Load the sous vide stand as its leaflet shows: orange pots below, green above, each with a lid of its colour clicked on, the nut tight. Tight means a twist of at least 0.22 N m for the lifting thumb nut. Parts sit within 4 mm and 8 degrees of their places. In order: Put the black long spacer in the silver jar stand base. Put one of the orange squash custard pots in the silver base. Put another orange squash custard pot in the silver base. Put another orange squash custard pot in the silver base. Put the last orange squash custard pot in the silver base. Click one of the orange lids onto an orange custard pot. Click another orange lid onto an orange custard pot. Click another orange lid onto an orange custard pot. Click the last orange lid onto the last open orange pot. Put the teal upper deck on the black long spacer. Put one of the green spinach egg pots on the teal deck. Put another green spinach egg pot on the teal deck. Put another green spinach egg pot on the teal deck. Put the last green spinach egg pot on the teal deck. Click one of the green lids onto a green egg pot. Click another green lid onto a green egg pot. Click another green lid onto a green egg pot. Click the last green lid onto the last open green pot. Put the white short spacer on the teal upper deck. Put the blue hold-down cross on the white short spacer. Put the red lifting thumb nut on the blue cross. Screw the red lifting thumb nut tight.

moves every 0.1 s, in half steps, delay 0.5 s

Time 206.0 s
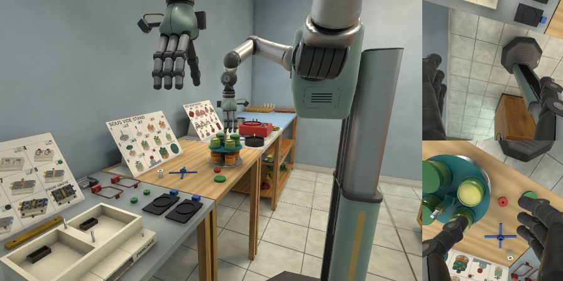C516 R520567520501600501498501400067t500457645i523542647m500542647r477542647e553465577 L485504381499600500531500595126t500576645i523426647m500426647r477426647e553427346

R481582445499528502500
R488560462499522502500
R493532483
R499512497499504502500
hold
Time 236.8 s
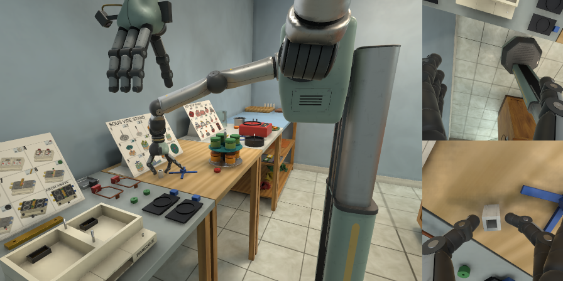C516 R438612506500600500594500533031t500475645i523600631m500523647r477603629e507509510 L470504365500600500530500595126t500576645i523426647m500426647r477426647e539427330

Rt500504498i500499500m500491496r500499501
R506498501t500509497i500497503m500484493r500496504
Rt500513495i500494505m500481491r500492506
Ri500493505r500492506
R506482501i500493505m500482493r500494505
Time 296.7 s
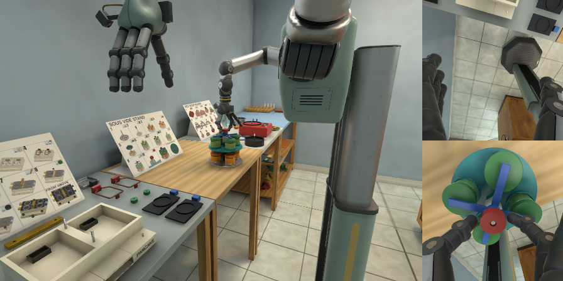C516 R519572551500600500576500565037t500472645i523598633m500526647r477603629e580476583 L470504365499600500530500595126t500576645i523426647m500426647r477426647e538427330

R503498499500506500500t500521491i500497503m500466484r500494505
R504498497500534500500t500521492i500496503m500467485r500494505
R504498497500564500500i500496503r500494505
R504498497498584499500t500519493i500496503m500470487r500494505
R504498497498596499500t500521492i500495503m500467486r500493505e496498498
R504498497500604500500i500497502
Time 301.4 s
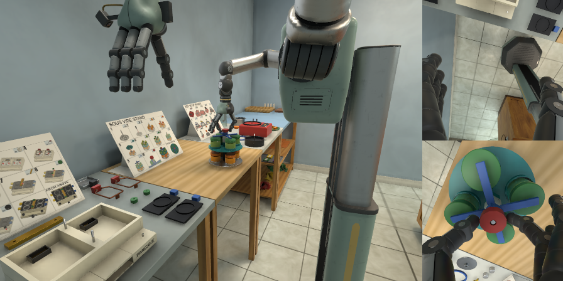C516 R520572551500600500402500481041t500470645i523583643m500529647r477586642e581480584 L470504365499600500530500595126t500576645i523426647m500426647r477426647e539427330

hold
R503484499i500502498r500503497
R503464499r500503497e504480497
R490440506r500503497e498464495
R472420515i500503497r500504496e488444487
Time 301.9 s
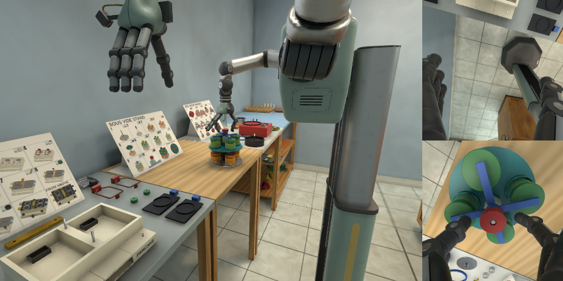C516 R520572551500600500402500481059t500461645i523601631m500538646r477600632e581480584 L470504365499600500530500595126t500576645i523426647m500426647r477426647e539427330

R457414523i500503498e478434482
R448418527e469436477
R451430527e469444477
R465450520e476460481
R483472512e486476488
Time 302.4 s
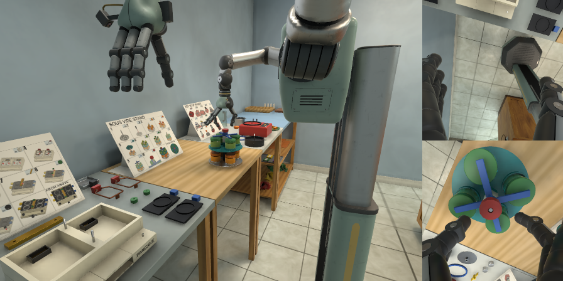C516 R517561552500600500402500481060t500460645i523600632m500538646r477600632e581473583 L470504365499600500530500595126t500576645i523426647m500426647r477426647e539427330

R495490504e493492496
Re496496498
hold
hold
hold
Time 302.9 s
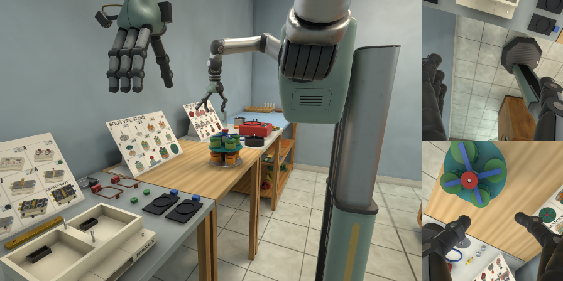C516 R506545559500600500402500481060t500460645i523602629m500538646r477600631e575460578 L470504365500600500530500595126t500576645i523426647m500426647r477426647e539427330

hold
hold
hold
hold
hold
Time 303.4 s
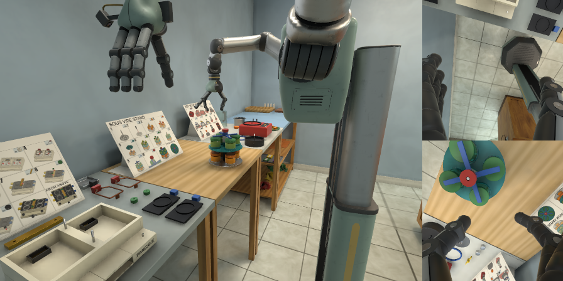C516 R505545559500600500402500481060t500460645i523602629m500538646r477600631e575460577 L470504365499600500530500595126t500576645i523426647m500426647r477426647e539427330

R503498499
hold
hold
hold
hold
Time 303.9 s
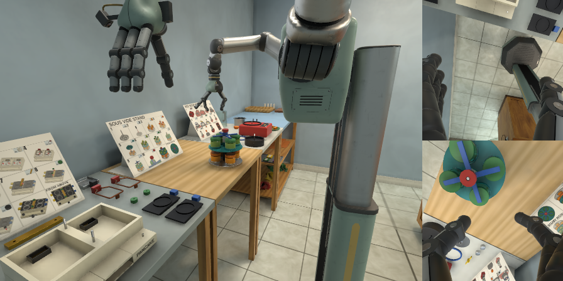C516 R505545559500600500402500481060t500460645i523602629m500538646r477600631e575460577 L470504365499600500530500595126t500576645i523426647m500426647r477426647e539427330

done
